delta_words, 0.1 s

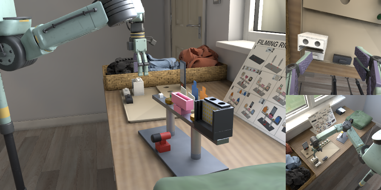R -28 249 1194, 0 100 -1, 34 -1 -94, 90. Base. Camera 376, -1 29 96, 100 5 0

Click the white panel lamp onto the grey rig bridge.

R left 10 down 15 away 46 cw 8 B500500500
